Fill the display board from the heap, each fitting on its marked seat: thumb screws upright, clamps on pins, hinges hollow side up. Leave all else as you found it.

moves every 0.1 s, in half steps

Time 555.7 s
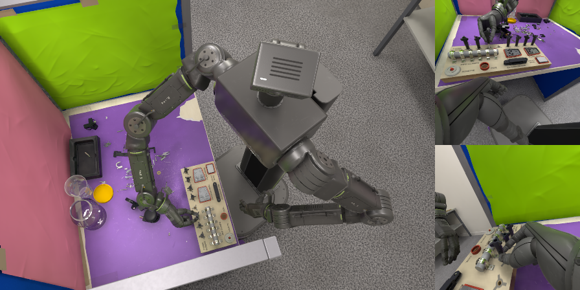C570 R484836301584552518520501402000t513531605i514548606m506537557r491535550l482534546e441762366 L541839321508572569588462530081t513510603i518411604m503410605r489410602l476412586e625765297

R502512502
R502512502t500505498
R502512502t500503499i500498499
R500512502t500500501i500500501m500500506r500499505l500499505
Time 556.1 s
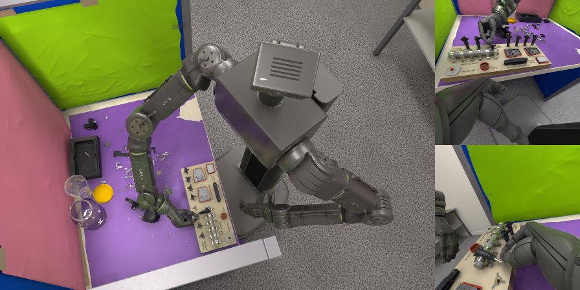C570 R485839301584552518520501402000t513535604i514545605m506537557r491535550l482534546e442763366 L541839321508572569588462530081t513510603i518411604m503410605r489410602l476412586e625765297

Rt500502501i500497501
Rl500499504
Rt500505498i500495498m500500501l500500501
Rt500507498i501494498m500500498r500500498l500500498
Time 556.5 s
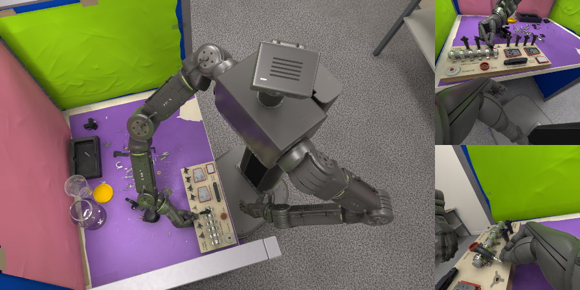C570 R485839301584552518520501402000t512534605i514543605m506537562r491534555l482533550e443764365 L541839321508572569588462530081t513510603i518411604m503410605r489410602l476412586e625765297

Rt501506499i501496499
Rt501506499
Rt500505499i500498500r501500500
Rm500500501r500500501l501500501
Rt500504498
hold
